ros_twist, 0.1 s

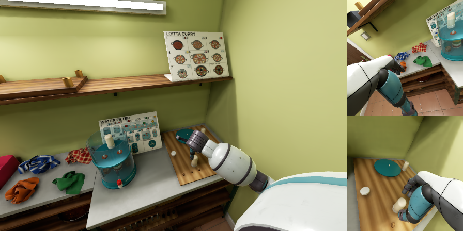R 518 -469 137, 10 5 -99, 42 -91 0, 51, tips 21 22 153, 34 93 154, 9 93 154. L 550 372 286, 0 0 -100, -100 0 0, 119, tips 21 13 152, 30 -130 154, 6 -130 154. Base. Head -33 31. Camera 117 -49 762, 72 -47 -52, -55 -84 0

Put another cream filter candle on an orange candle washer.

right_twist: {linear: {x: -0.002, y: -0.003, z: -0.014}, angular: {x: 0.00, y: 0.00, z: 0.00}}
right_gripper: {position: 0.051}
right_thumb: {thumb_x: 0.000, thumb_y: 0.000, thumb_z: 0.000}
right_index: {index_x: 0.000, index_y: 0.000, index_z: 0.000}
right_middle: {middle_x: 0.000, middle_y: 0.000, middle_z: 0.000}
left_twist: {linear: {x: 0.000, y: 0.000, z: 0.000}, angular: {x: 0.00, y: 0.00, z: 0.00}}
left_gripper: {position: 0.119}
left_thumb: {thumb_x: 0.000, thumb_y: 0.000, thumb_z: 0.000}
left_index: {index_x: 0.000, index_y: 0.000, index_z: 0.000}
left_middle: {middle_x: 0.000, middle_y: 0.000, middle_z: 0.000}
cmd_vel: {linear: {x: 0.000, y: 0.000}, angular: {z: 0.00}}
head: {pan: 0.00, tilt: 0.00}
